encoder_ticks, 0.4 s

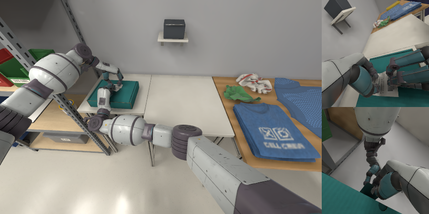R joints 78 -9 -87 67 -57 -85 101, 805 316 93, 93 -6 -35, 35 -7 94, 0, tips 22 50 153, 30 65 154, 6 67 154. L joints 89 41 -51 65 92 -74 -54, 878 311 83, 0 0 -100, -40 91 0, 18, tips 21 -39 153, 30 -77 154, 6 -77 154. Torso joints 433. Base. Head 0 48. Camera 216 0 585, 67 0 -74, 0 -100 0
2936,1946,1056,2810,1401,1079,3197,0,22,50,153,30,65,154,6,67,154,3059,2517,1463,2785,3094,1211,1432,18,21,-39,153,30,-77,154,6,-77,154,433,0,0,2048,2048,2595

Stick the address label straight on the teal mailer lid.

2937,1946,1056,2809,1401,1080,3198,1,25,65,148,29,55,150,6,61,151,3055,2516,1464,2783,3095,1213,1429,18,22,-38,153,30,-78,155,6,-77,154,432,0,0,2048,2048,2595
